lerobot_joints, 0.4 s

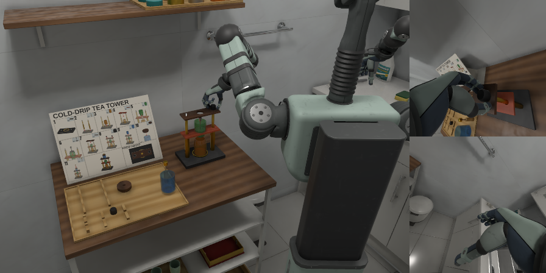R joints 163 52 57 126 75 -16 -20, 419 -237 427, 0 0 -100, 100 0 0, 81, tips 13 -10 103, 18 89 104, 3 90 105, -11 90 102. L joints 132 18 26 96 69 -10 41, 524 337 249, -2 1 -100, -31 -95 0, 30, tips 13 -18 105, 20 -60 105, 6 -60 105, -8 -34 55. Torso joints 757. Base. Camera -768 360 879, 85 1 -52, 1 -100 0
{"right_j1.pos": 163.4, "right_j2.pos": 51.9, "right_j3.pos": 57.5, "right_j4.pos": 126.2, "right_j5.pos": 75.1, "right_j6.pos": -15.8, "right_j7.pos": -19.9, "right_grip.pos": 100, "right_thumb_x.pos": 12.5, "right_thumb_y.pos": -10.3, "right_thumb_z.pos": 103.3, "right_index_x.pos": 17.8, "right_index_y.pos": 89.0, "right_index_z.pos": 104.3, "right_middle_x.pos": 3.3, "right_middle_y.pos": 89.6, "right_middle_z.pos": 105.3, "right_ring_x.pos": -10.6, "right_ring_y.pos": 89.9, "right_ring_z.pos": 102.2, "left_j1.pos": 132.4, "left_j2.pos": 18.1, "left_j3.pos": 26.0, "left_j4.pos": 96.2, "left_j5.pos": 68.7, "left_j6.pos": -9.7, "left_j7.pos": 40.6, "left_grip.pos": 37, "left_thumb_x.pos": 13.1, "left_thumb_y.pos": -18.0, "left_thumb_z.pos": 104.5, "left_index_x.pos": 20.4, "left_index_y.pos": -59.9, "left_index_z.pos": 104.9, "left_middle_x.pos": 5.8, "left_middle_y.pos": -60.5, "left_middle_z.pos": 104.8, "left_ring_x.pos": -8.3, "left_ring_y.pos": -33.5, "left_ring_z.pos": 55.0, "t1.pos": 757.2, "forward.pos": 0.0, "left.pos": 0.0, "turn_left.pos": 0.0}

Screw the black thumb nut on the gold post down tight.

{"right_j1.pos": 163.5, "right_j2.pos": 51.8, "right_j3.pos": 57.5, "right_j4.pos": 126.2, "right_j5.pos": 75.1, "right_j6.pos": -15.9, "right_j7.pos": -19.8, "right_grip.pos": 100, "right_thumb_x.pos": 12.5, "right_thumb_y.pos": -10.3, "right_thumb_z.pos": 103.3, "right_index_x.pos": 17.8, "right_index_y.pos": 89.0, "right_index_z.pos": 104.3, "right_middle_x.pos": 3.3, "right_middle_y.pos": 89.6, "right_middle_z.pos": 105.3, "right_ring_x.pos": -10.6, "right_ring_y.pos": 89.9, "right_ring_z.pos": 102.2, "left_j1.pos": 119.2, "left_j2.pos": -3.2, "left_j3.pos": 2.3, "left_j4.pos": 65.2, "left_j5.pos": 70.2, "left_j6.pos": -57.4, "left_j7.pos": 64.4, "left_grip.pos": 37, "left_thumb_x.pos": 13.1, "left_thumb_y.pos": -17.9, "left_thumb_z.pos": 104.5, "left_index_x.pos": 20.3, "left_index_y.pos": -59.7, "left_index_z.pos": 104.9, "left_middle_x.pos": 5.3, "left_middle_y.pos": -60.0, "left_middle_z.pos": 104.8, "left_ring_x.pos": -8.1, "left_ring_y.pos": -34.2, "left_ring_z.pos": 54.3, "t1.pos": 757.4, "forward.pos": 0.0, "left.pos": -0.1, "turn_left.pos": 0.0}
